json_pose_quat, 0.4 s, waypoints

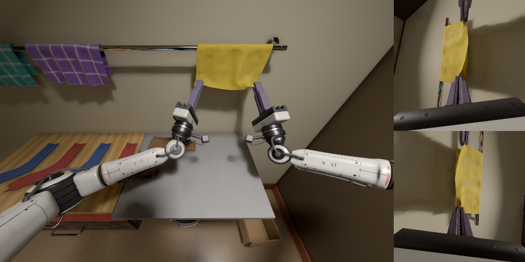R 636 -225 1098, 85 16 51, -50 -10 86, 2. L 637 -10 1103, 80 -32 51, 47 -19 -86, 2. Base. Head 0 42. Camera 154 0 1303, 74 0 -67, 0 -100 0
{"right": {"position": [0.636, -0.225, 1.098], "rotation": [0.554, 0.319, 0.380, 0.669], "gripper": 0.002}, "left": {"position": [0.637, -0.010, 1.103], "rotation": [0.485, -0.279, 0.410, -0.720], "gripper": 0.002}, "base": [0.000, 0.000, 0.000], "head": [0.002, 0.733]}

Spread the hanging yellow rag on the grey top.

{"right": {"position": [0.610, -0.222, 1.107], "rotation": [0.517, 0.378, 0.450, 0.623], "gripper": 0.000}, "left": {"position": [0.610, -0.006, 1.111], "rotation": [0.462, -0.336, 0.478, -0.667], "gripper": 0.001}}
